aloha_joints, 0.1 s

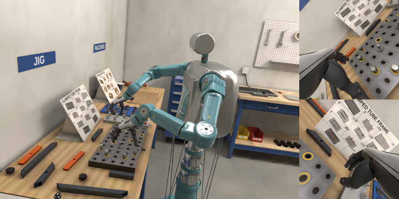R joints 76 40 -98 95 37 -59 78, 545 -199 118, 0 0 -100, 100 -7 0, 31, tips 15 24 125, 24 70 125, 7 70 126. L joints 24 56 -26 113 51 -65 16, 462 300 168, 0 0 -100, -94 34 0, 96, tips 15 12 123, 21 -106 124, 4 -106 125. Torso joints 429. Base. Camera 441 1331 733, -8 -95 -30, -99 5 10
[0.420, 0.985, -0.456, 1.978, 0.892, -1.134, 0.273, 1.00, 0.015, 0.012, 0.123, 0.021, -0.106, 0.124, 0.004, -0.106, 0.125, 1.328, 0.704, -1.714, 1.653, 0.642, -1.027, 1.359, 0.32, 0.015, 0.024, 0.125, 0.024, 0.070, 0.125, 0.007, 0.070, 0.126, 0.429, 0.000, 0.000, 0.000]

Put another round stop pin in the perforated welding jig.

[0.422, 0.983, -0.457, 1.978, 0.891, -1.135, 0.274, 1.00, 0.015, 0.012, 0.123, 0.021, -0.106, 0.124, 0.004, -0.106, 0.125, 1.326, 0.707, -1.713, 1.631, 0.650, -1.009, 1.345, 0.33, 0.015, 0.023, 0.125, 0.024, 0.071, 0.125, 0.007, 0.070, 0.125, 0.429, 0.000, 0.000, 0.000]
